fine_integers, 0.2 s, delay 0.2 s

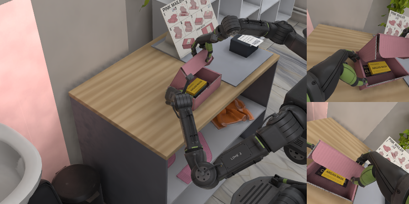R 562 12 175, 4 7 -100, 99 10 5, 46, tips 15 17 125, 24 78 125, 6 78 125, -10 40 66, -21 39 59. L 525 181 76, 7 -77 -63, -99 -14 6, 69, tips 19 -5 125, 25 -89 125, 6 -88 126, -10 -41 64, -21 -40 58. Base. Camera -291 1198 1175, 53 -54 -66, -72 -69 -1
56172,1189,17549,-20897,-23155,-1245,4593,1536,1698,12498,2353,7772,12539,623,7810,12545,-993,3998,6581,-2137,3904,5932,52547,18117,7608,18371,-15435,8070,6875,1910,-504,12463,2511,-8924,12544,608,-8833,12555,-969,-4053,6442,-2101,-3971,5791,0,0,0

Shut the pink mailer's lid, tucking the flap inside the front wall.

53535,920,15114,-22137,-24609,-4270,4434,1433,1705,12405,2348,7749,12538,615,7733,12481,-996,4005,6577,-2110,3906,6014,52428,17865,6777,18425,-15467,7845,6896,1523,-495,12464,2403,-8927,12558,606,-8853,12558,-973,-4052,6457,-2150,-3973,5722,-15,12,-3
